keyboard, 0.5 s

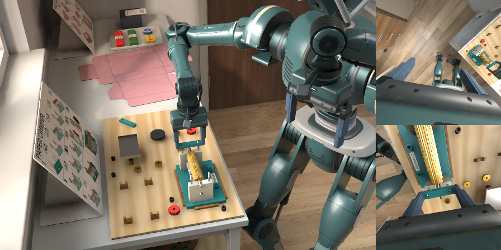R -31 936 1203, 0 100 1, -98 0 -19, 74. L 239 587 789, 0 100 0, -66 0 75, 110. Base. Camera 1065, -2 58 81, 100 4 0

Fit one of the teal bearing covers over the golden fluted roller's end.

R> f13 x11
